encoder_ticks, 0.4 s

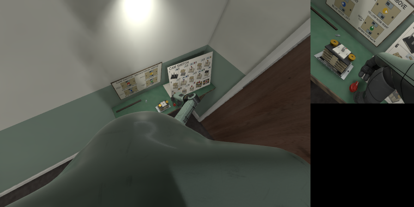R joints 50 16 72 36 -77 -76, 505 -309 61, 0 0 -100, 93 36 0, 43, tips 19 26 149, 30 88 150, 8 88 150, -13 49 77. Torso joints 805. Camera 91 -14 965, 44 -10 -89, -22 -98 0
2611,2229,2871,2453,1174,1188,43,19,26,149,30,88,150,8,88,150,-13,49,77,805

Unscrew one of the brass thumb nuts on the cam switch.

2611,2226,2912,2449,1140,1213,44,20,25,149,30,88,150,8,87,150,-13,48,80,805
